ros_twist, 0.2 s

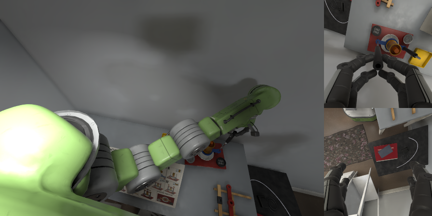R 206 -561 265, 0 0 -100, 100 1 0, 126, tips 18 -74 147, 18 74 147, -18 74 147, -18 -74 147. L 546 -133 301, 1 0 -100, -55 83 0, 13, tips 18 14 147, 18 -15 147, -18 -9 145, -18 9 145. Base. Head 28 50. Camera 101 33 867, 56 30 -77, 47 -88 0

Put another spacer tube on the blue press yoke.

right_twist: {linear: {x: 0.000, y: 0.000, z: 0.000}, angular: {x: 0.00, y: 0.00, z: 0.00}}
right_gripper: {position: 0.126}
right_thumb: {thumb_x: 0.000, thumb_y: 0.000, thumb_z: 0.000}
right_index: {index_x: 0.000, index_y: 0.000, index_z: 0.000}
right_middle: {middle_x: 0.000, middle_y: 0.000, middle_z: 0.000}
right_ring: {ring_x: 0.000, ring_y: 0.000, ring_z: 0.000}
left_twist: {linear: {x: -0.001, y: -0.005, z: -0.026}, angular: {x: 0.00, y: 0.00, z: 0.00}}
left_gripper: {position: 0.000}
left_thumb: {thumb_x: 0.000, thumb_y: 0.000, thumb_z: 0.000}
left_index: {index_x: 0.000, index_y: 0.000, index_z: 0.000}
left_middle: {middle_x: 0.000, middle_y: 0.000, middle_z: 0.000}
left_ring: {ring_x: 0.000, ring_y: 0.000, ring_z: 0.000}
cmd_vel: {linear: {x: 0.000, y: 0.000}, angular: {z: 0.00}}
head: {pan: 0.00, tilt: 0.00}
